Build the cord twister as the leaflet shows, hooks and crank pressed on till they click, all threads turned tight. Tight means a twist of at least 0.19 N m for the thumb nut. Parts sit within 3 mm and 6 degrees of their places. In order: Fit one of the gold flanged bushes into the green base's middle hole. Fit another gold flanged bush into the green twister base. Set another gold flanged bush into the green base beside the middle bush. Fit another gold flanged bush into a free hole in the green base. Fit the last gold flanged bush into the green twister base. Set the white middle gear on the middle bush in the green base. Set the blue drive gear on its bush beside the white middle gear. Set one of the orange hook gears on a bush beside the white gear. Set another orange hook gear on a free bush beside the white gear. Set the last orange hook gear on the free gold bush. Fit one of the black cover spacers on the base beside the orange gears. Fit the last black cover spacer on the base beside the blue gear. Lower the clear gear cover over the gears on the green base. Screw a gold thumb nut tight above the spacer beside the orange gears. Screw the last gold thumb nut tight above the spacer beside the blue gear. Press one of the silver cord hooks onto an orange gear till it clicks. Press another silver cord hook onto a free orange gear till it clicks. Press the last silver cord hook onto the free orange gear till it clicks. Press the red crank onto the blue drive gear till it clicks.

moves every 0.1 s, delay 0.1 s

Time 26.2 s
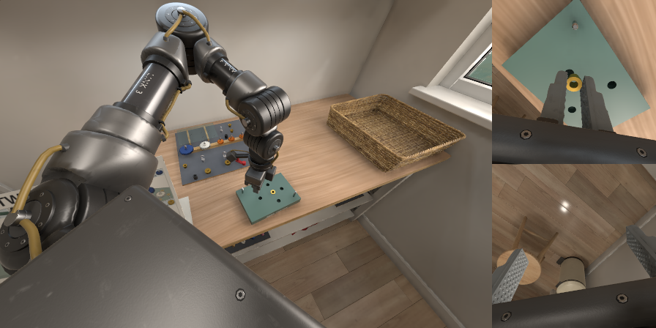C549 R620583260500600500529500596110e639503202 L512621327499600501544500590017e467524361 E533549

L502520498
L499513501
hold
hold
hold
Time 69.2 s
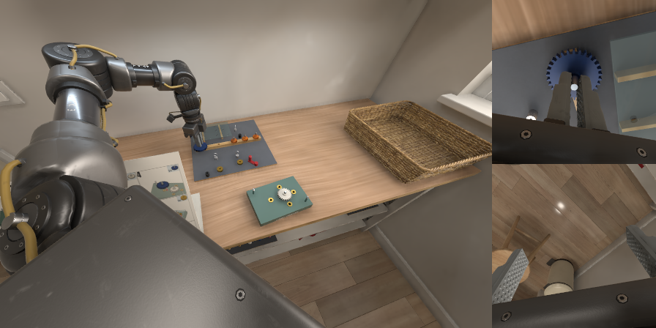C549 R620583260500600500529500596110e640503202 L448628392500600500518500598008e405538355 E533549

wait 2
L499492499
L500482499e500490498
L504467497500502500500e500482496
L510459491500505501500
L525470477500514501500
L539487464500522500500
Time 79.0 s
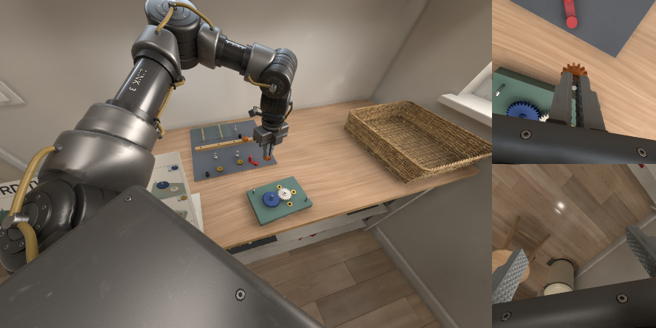C549 R620583260500600500529500596110e639503202 L525612355500600500590500544006e469520359 E533549

L542500448500521500500e548496484
L541502449500521500500e549498481
L533511459500517500500e541505485
L523520471499511499500e531513490
L511524486499506499500
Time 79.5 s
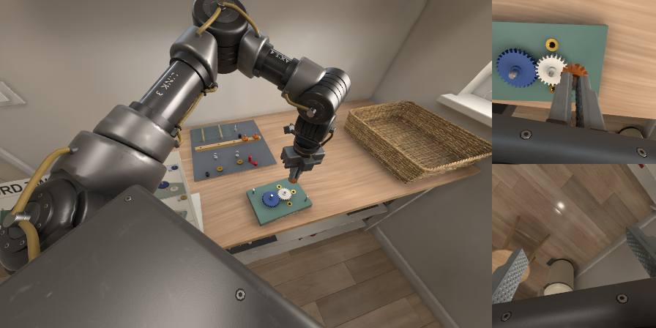C549 R620583260500600500529500596110e639503202 L543616333499600500599501514006e491522352 E533549

L503521496
L500513500
hold
hold
hold
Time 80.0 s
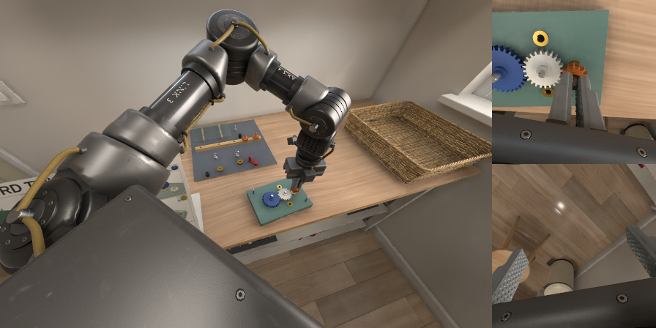C549 R620583260500600500529500596110e640503202 L545622331500600500599500512006e493526352 E533549

hold
L499503501
L499506501
L500508500
L500507500
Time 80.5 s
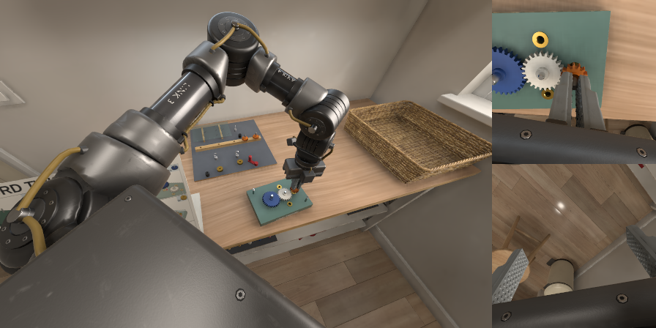C549 R620583260500600500529500596110e639503202 L544623332500600500599500512006e493527352 E533549

L500508500
L500507500
L500505500
hold
hold
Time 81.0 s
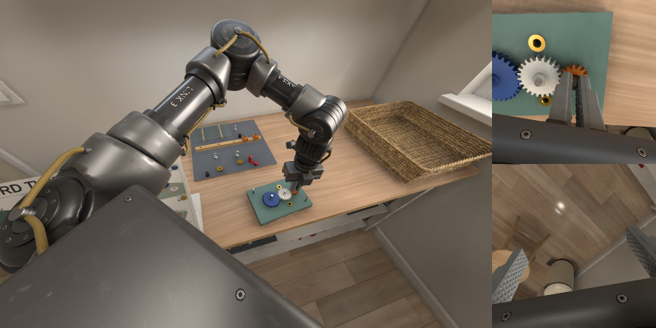C549 R620583260500600500529500596110e639503202 L544626332500600500599500512006e494529353 E533549

L500500500500500500513
hold
hold
hold
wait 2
L499492499
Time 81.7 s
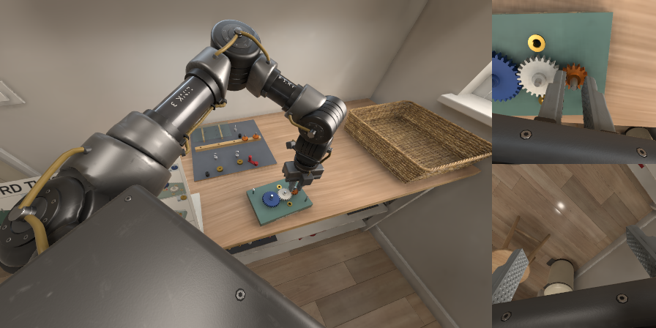C549 R620583260500600500529500596110e639503202 L544626332500600500599500512019e494529353 E533549

L499482500
L498468504500498500500
L494460510500496500505
L484468526500490500500
L473484543500483501500e464489512
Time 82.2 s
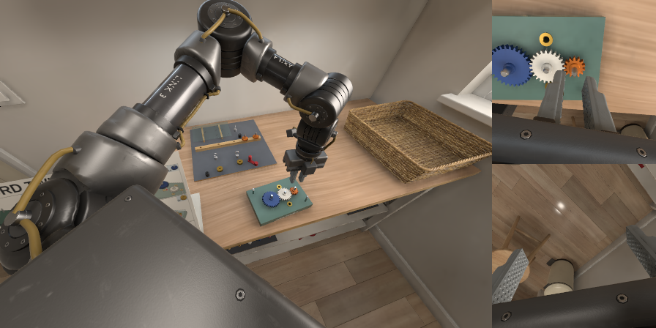C549 R620583260500600500529500596110e639503202 L543613335501600500599499516024e490522352 E533549

L467496554500479500500e460498515
L467500556500479500500e460503515
L467501555500479500500e463505513
L467500554500479500500
L467499554500479500500
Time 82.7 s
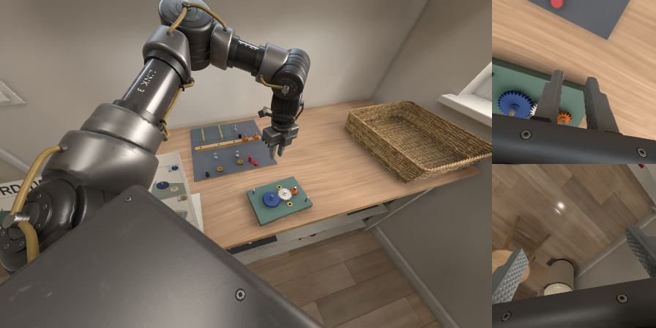C549 R620583260500600500529500596110e640504202 L525611364500600500585500553024e467521360 E533549

L467500554500479501500
L467500555501478501500
L467501555501478500500
L468500554501479500500e488504502
L468501552500480500500
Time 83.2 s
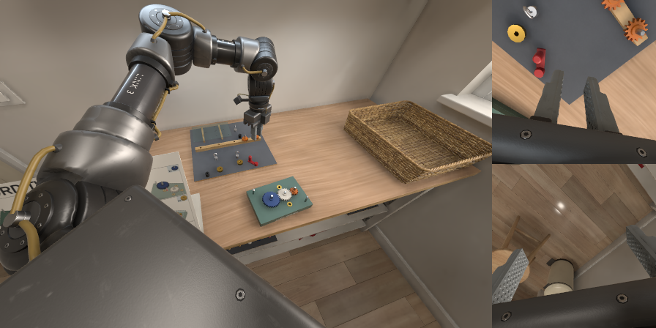C549 R620583259500600500529500596110e640504202 L508612392500600499559500581024e457525363 E533549

L474507545501483500500
L480516534501487500500
L489520519501493501500
L496518507
L501511500
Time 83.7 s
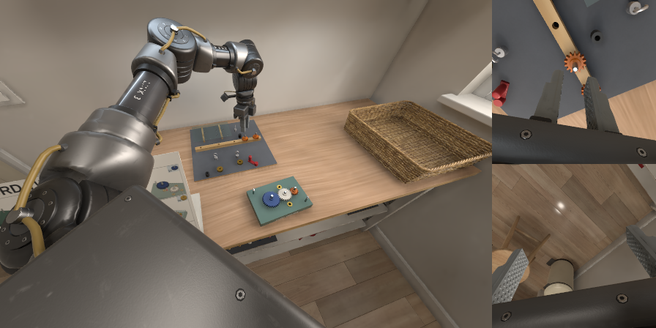C549 R620583259500600500529500596110e640503202 L499617406500600499543501590024e457530364 E533549

hold
hold
L500500500
hold
L500505500500499500500
L500512500
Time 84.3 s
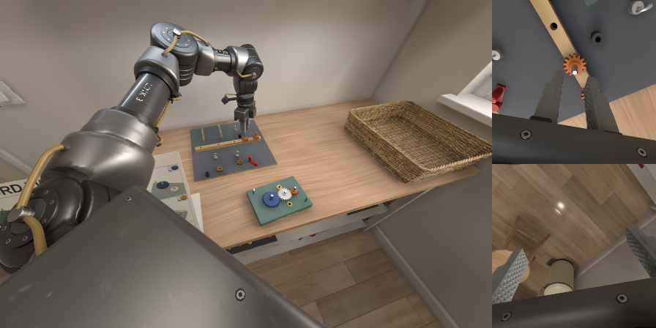C549 R620583260500600500529500596110e640503202 L499619406500600500543500590024e458532364 E533549

L500519501
L500521501
L500517500
hold
hold
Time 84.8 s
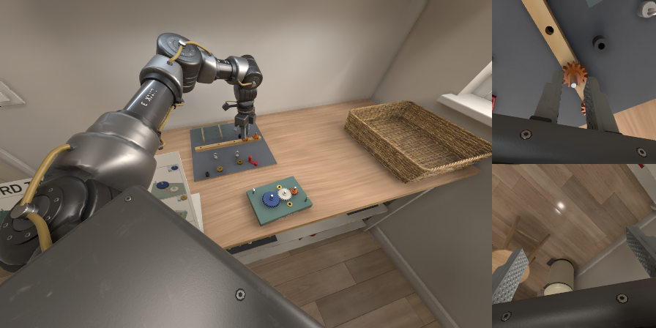C549 R620583259500600500529500596110e640503202 L499627406499600500542500591024e458537365 E533549

hold
L500500500500500499476
hold
hold
hold
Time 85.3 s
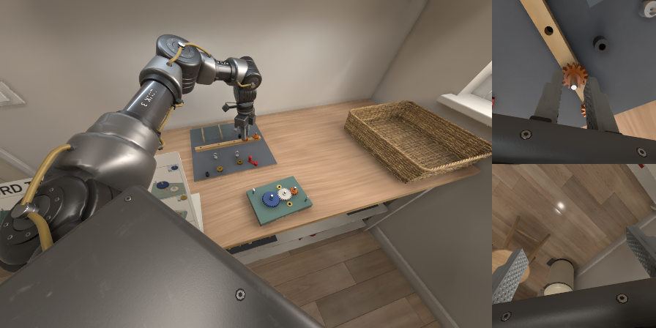C549 R620583260500600500529500596110e640503202 L499628407500600500542500591017e458537365 E533549

hold
hold
hold
hold
L500491500
L500479499500501500500
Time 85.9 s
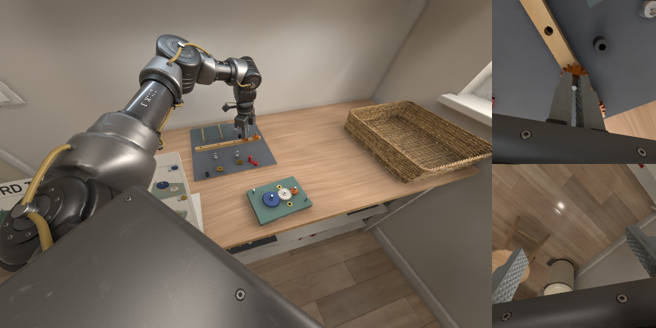C549 R620583260500600500529500596110e640503202 L499628407500600500542500591006e458537365 E533549

L503464494500503500500
L507457484500506501500
L516469465500514501500e495474494
L524488447500521500500e495481495
L528499437499525500500e499487496
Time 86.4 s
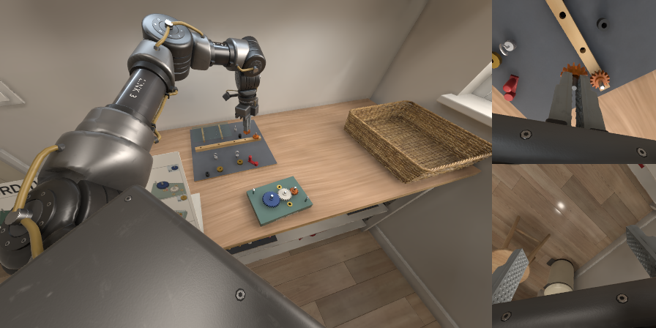C549 R620583260500600500529500596110e640503202 L503613400500600500551500586006e456527363 E533549

L529500436499526500500
L529500436499526500500
L529500435499526500500
L530500434499526500500
L529501435499526500500e533492492
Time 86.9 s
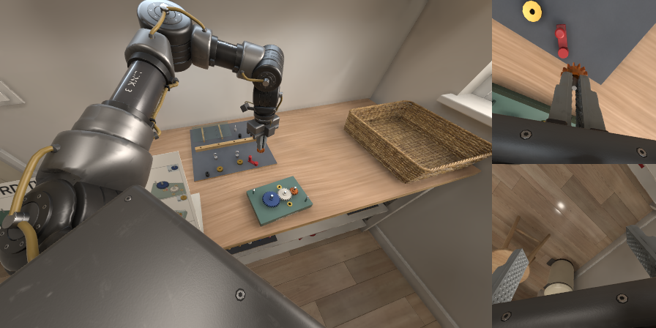C549 R620583260500600500529500596110e640503202 L517612368500600501583500555006e460522361 E533549

L529501435499526500500e538491489
L530500435499526500500
L530500435499526500500
L528502437499525500500
L522509449500521500500
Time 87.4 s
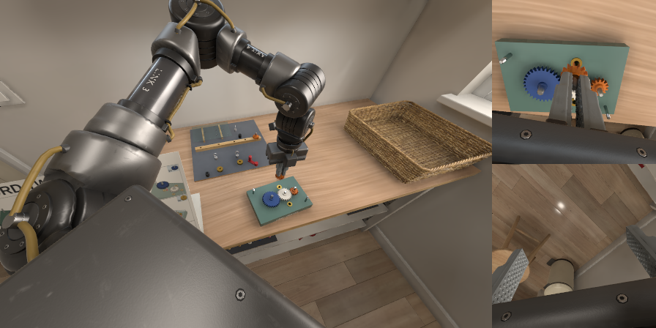C549 R620583260500600500529500596110e640503202 L533613332500600500600500508006e485519354 E533549

L515517465500514500500
L508522482499507500500
L503522495e510513499
L500514500e503508501
L499505500500500499500e500502501
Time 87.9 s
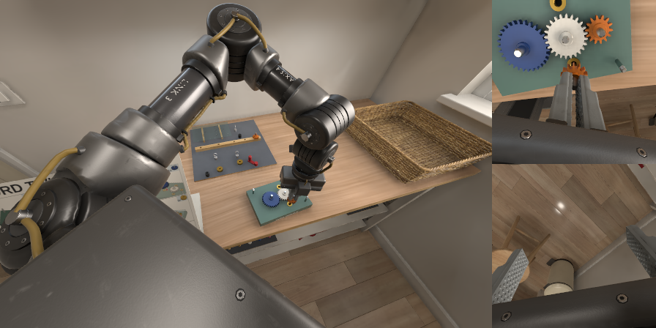C549 R620583260500600500529500596110e639503202 L539621319499600500600501491006e494524351 E533549

L499500499e500500500
hold
hold
L500503501500501500500
L500506501
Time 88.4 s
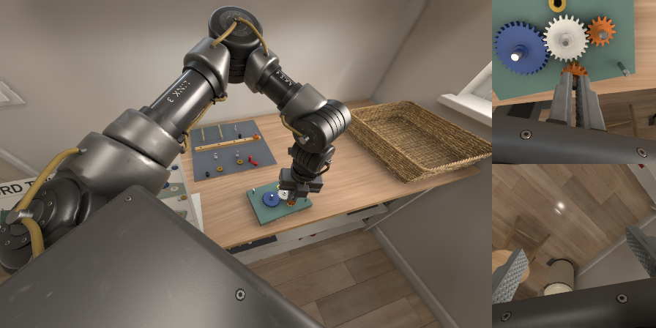C549 R620583260500600500529500596110e639503202 L539622319500600500600500491006e495525351 E533549

L500507500
L500507500
L500507500
L500507500
hold
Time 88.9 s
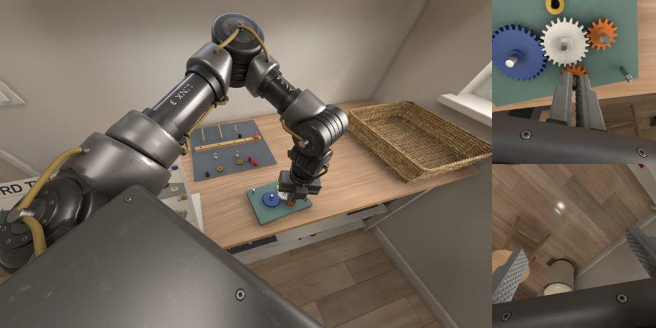C549 R620583260500600500529500596110e639503202 L539626320500600500599500490006e496528351 E533549

hold
L499500500
hold
hold
L500500500500500500513
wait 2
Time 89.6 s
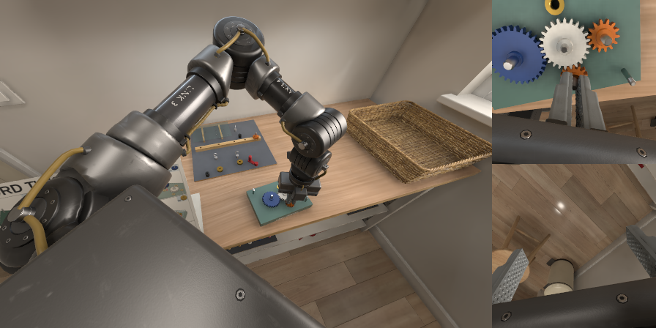C549 R620583260500600500529500596110e640503202 L539627320500600500599500490006e496528351 E533549

hold
hold
hold
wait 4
L500492500
L500481501
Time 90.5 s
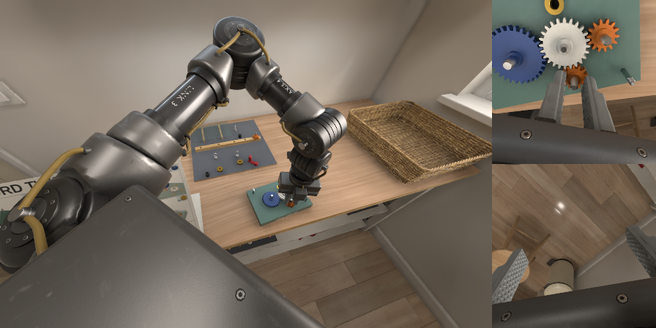C549 R620583260500600500529500596110e640503202 L539627320500600500599500490019e496528351 E533549

L498466506500497500500
L495458514500493500505
L489468535500485500500
L485486553500478500500
L481498565500473500500e462502516
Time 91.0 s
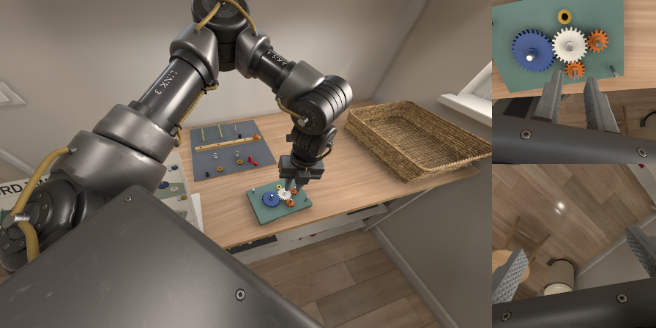C549 R620583260500600500529500596110e639503202 L537612326500600500600500500024e487518353 E533549

L481501566500472500500
L481500566500471500500
L481500564500472500500
L481500565501472500500
L481501564501472501500
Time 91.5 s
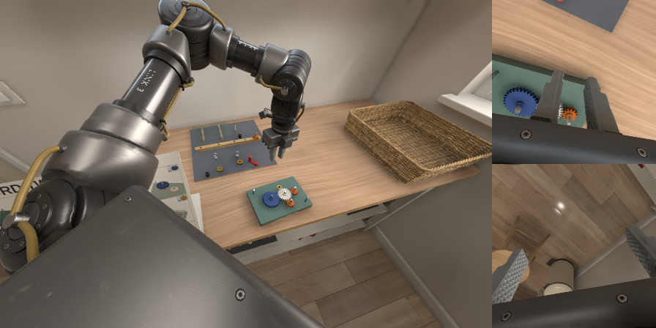C549 R620583260500600500529500596110e640504202 L526611362500600499586500551024e467522360 E533549

L482501564501472501500
L482500565501472500500e500507502
L482500565501472500500e507508501
L482501563501473500500
L485508555501476500500
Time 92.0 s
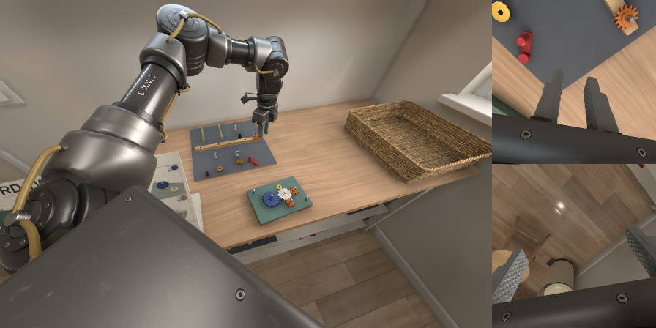C549 R620583259500600500529500596110e639503202 L518611392500600499555501584024e467525361 E533549

L489515543501481500500
L494520525501489500500
L498519510
L500513501
hold
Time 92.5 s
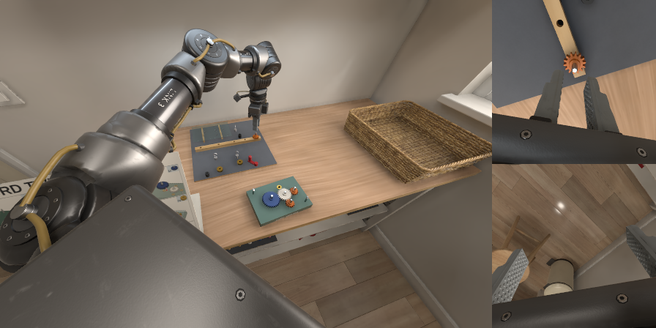C549 R620583259500600500529500596110e639503202 L512619410500600500530500595024e475536362 E533549

hold
hold
L501508500
L500517501
L500522501
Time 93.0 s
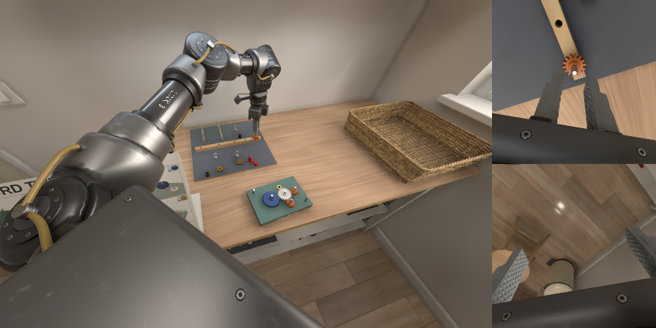C549 R620583260500600500529500596110e639503202 L513620410500600500530500595024e475536362 E533549

L500519501
L500513500
hold
hold
L500499499500500500476
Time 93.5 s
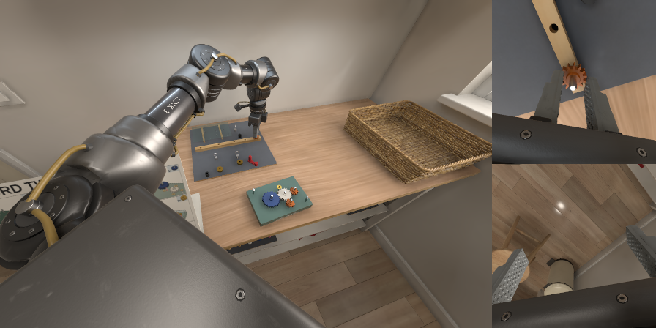C549 R620583260500600500529500596110e640503202 L513628410500600500530500595024e475542363 E533549

hold
hold
L500500500
hold
hold
hold
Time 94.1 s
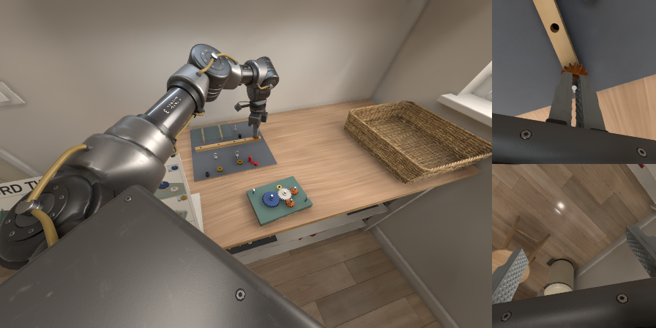C549 R620583260500600500529500596110e640503202 L513628410500600500530500595006e475542363 E533549

hold
L500492500
L500482499
L501466495500502500500
L503457488500506500500
L508468468500516501500e483467497
L513487448499525501500e479475499
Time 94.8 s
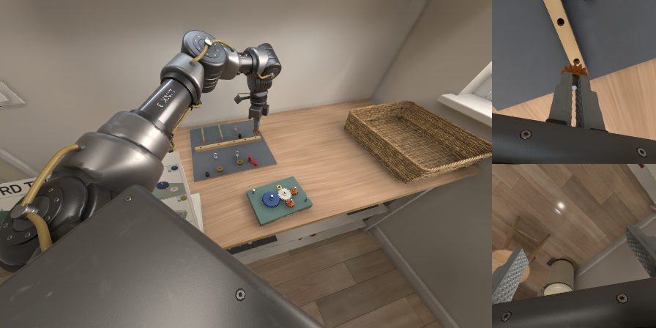C549 R620583259500600500529500596110e640503202 L513616408501600500534499594006e473533362 E533549

L516498436499531500500e480482500
L517500435499532500500e487485498
L518500434499532500500e496489497
L518500434499532500500e504491496
L518500435499532500500
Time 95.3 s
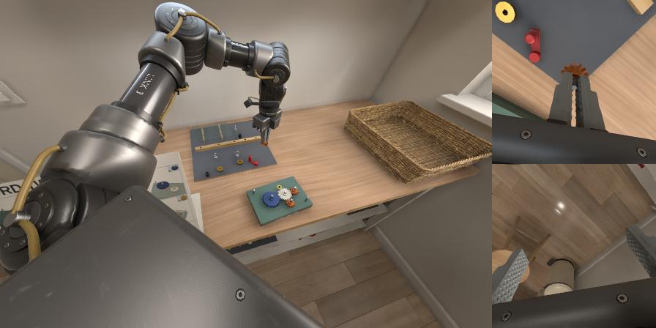C549 R620583259500600500529500596110e640503202 L521613379500600501575500566006e466523361 E533549

L517501434499532500500
L517501435499532500500
L517502437499531500500
L514509450499524500500
L509517466499516500500e522506495
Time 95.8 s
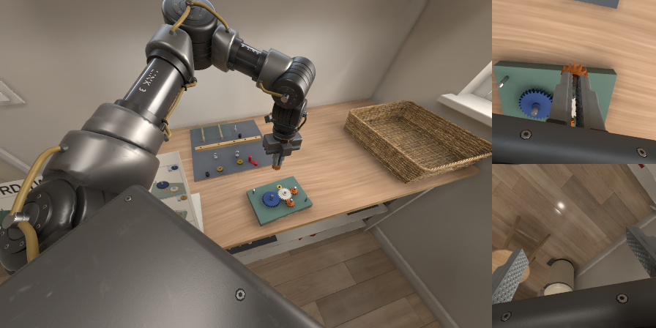C549 R620583260500600500529500596110e640503202 L530613344500600501599500512006e477520357 E533549

L504522483499508500500
L501521494
L500513500
L500505500
hold
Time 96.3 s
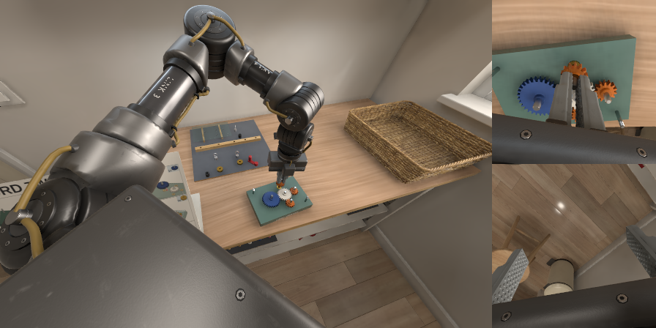C549 R620583259500600500529500596110e640503202 L532622337500600499600500502006e481525357 E533549

hold
hold
L500503500500501500500
L500506500
L500507500
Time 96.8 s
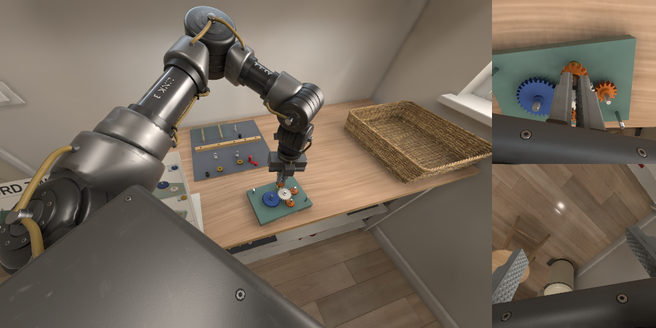C549 R620583260500600500529500596110e640503202 L532622337500600500600500502006e482525357 E533549

L500507500
L500507500
L499507500
L500504500
L500502500
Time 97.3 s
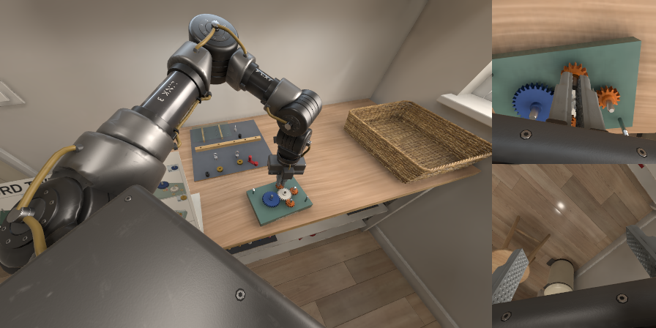C549 R620583260500600500529500596110e640503202 L532626337500600500600500501006e482528358 E533549

hold
hold
hold
L500500500500500500513
hold
hold
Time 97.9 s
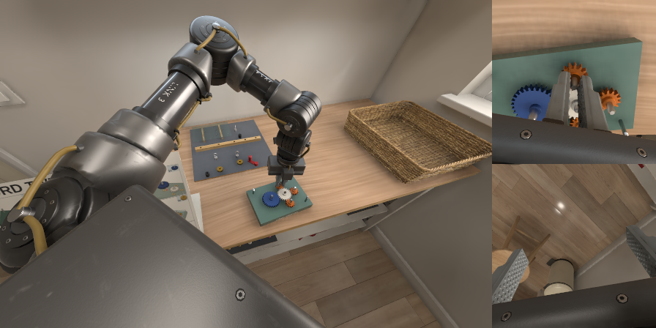C549 R620583260500600500529500596110e640503202 L532627337500600500600500501017e483528358 E533549

hold
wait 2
L499491500
L498480500
L493465502501499499500
L483458504500497500509
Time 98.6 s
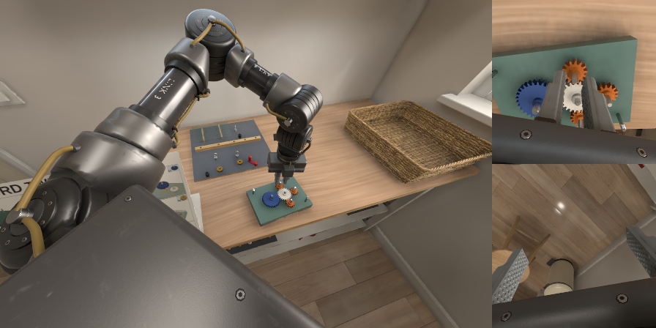C549 R620583259500600500529500596110e639503202 L531619337500600500600500501019e479523357 E533549

L463469509500493500500e458476503
L444487514500489500500e443488509
L433499517500488500500
L431500517499487500500
L433500516499487501500
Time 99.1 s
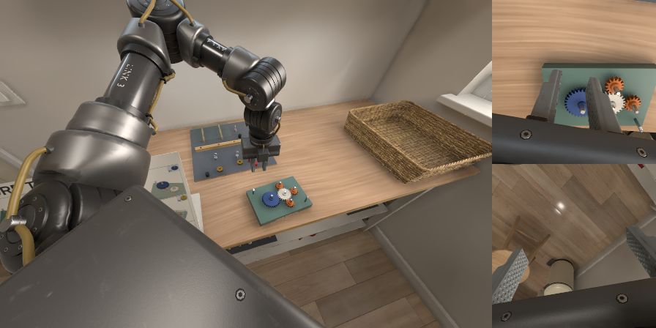C549 R620583259500600500529500596110e640504202 L505611344501600500598499519028e451518361 E533549

L434499515500487501500e429506496
L433500516500487501500e427508490
L434501516500488501500
L437503516500489501500
L444508514500490501500
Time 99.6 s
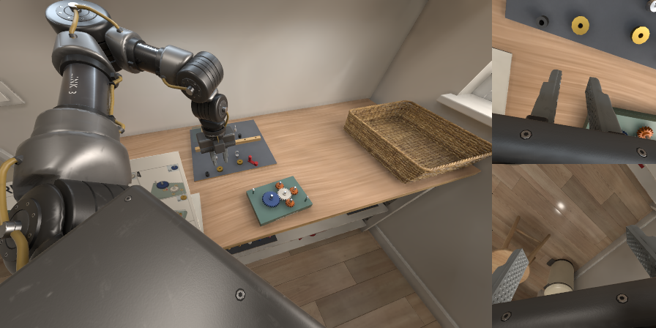C549 R620583260500600500529500596110e640503202 L474611351500600500592500538028e420522357 E533549

L464520509500493501500
L484531504
L496532502501499501500e502514505
L500525501
L500513500
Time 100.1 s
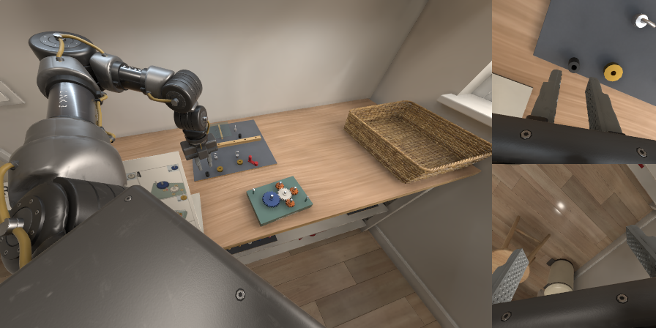C549 R620583259500600500529500596110e639503202 L461624354500600500589500546028e405533354 E533549

hold
L500500500
hold
hold
hold
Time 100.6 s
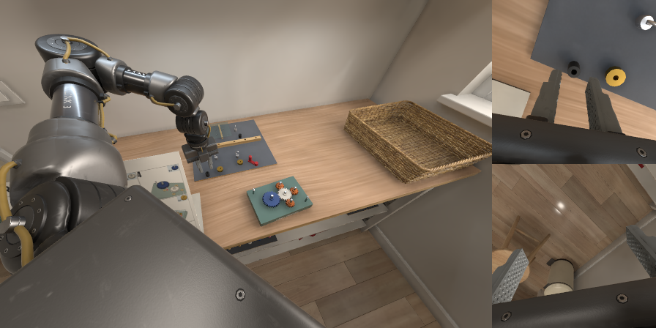C549 R620583260500600500529500596110e640503202 L461625354500600500589500546028e406534354 E533549

L500508500
L499517499
L499521499
L500519500
L500512500
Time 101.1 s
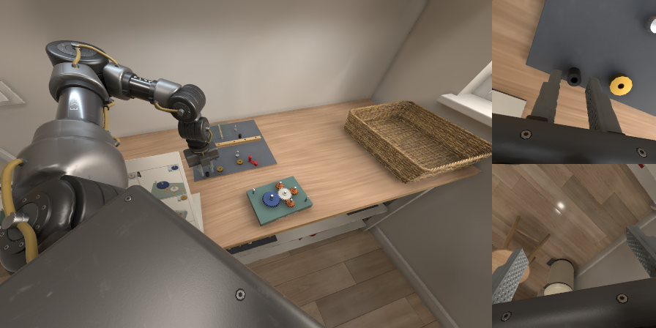C549 R620583259500600500529500596110e640503202 L461633354500600500589500546028e407538356 E533549

hold
hold
L500500500500500499479
hold
L500500500
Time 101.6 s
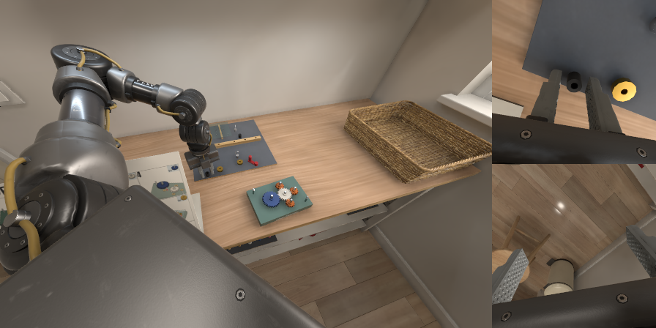C549 R620583260500600500529500596110e640503202 L461634354500600500589500546018e407539356 E533549

hold
hold
hold
L500492500
L501482500
L505467499e501479496
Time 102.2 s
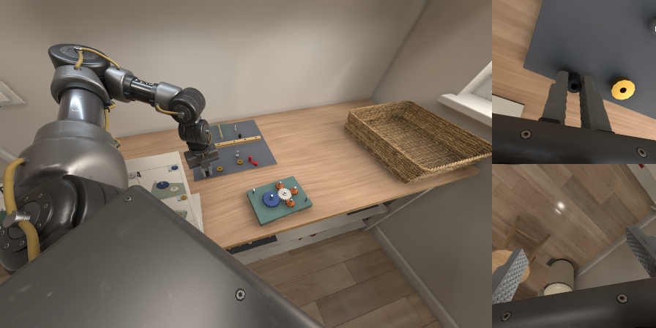C549 R620583259500600500529500596110e640503202 L461632354501600500589499546015e406539355 E533549

L512458495500502501500
L531467489500506501500
L549485483499510501500
L560497480499513500500
L563500479499513500500e574486515
